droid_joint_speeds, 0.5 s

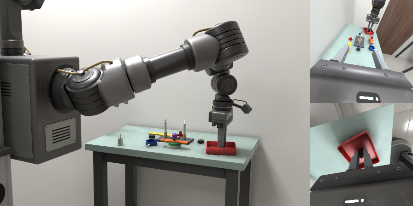R joints 124 52 -135 95 -72 18 32, 511 -469 27, 0 0 -100, -99 -11 0, 14. L joints 105 29 -124 107 15 9 -88, 541 -36 132, 11 -96 -26, -99 -11 0, 70. Torso joints 561. Base. Camera -719 -887 379, 86 48 -16, 48 -87 1

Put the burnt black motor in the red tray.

[0.00, 0.00, 0.00, 0.00, 0.00, 0.00, 0.00, 0.76, 0.00, 0.00, 0.00, 0.00, 0.00, 0.00, 0.00, 0.37, 0.000, 0.000, 0.000, 0.000]
